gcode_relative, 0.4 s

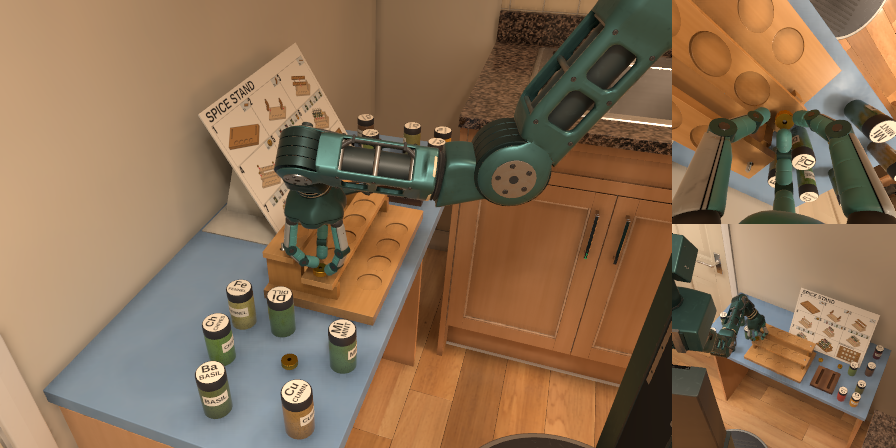R 502 -108 94, 0 0 -100, 12 99 0, 22, tips 0 -28 157, 18 11 155, -7 4 146. Base. Camera 446 626 680, 3 -82 -57, -100 -2 -3

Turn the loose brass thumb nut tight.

G91 G1 X-0.6 Y0.2 Z0.2 A0.2 B-0.1 C47.3 S21.6
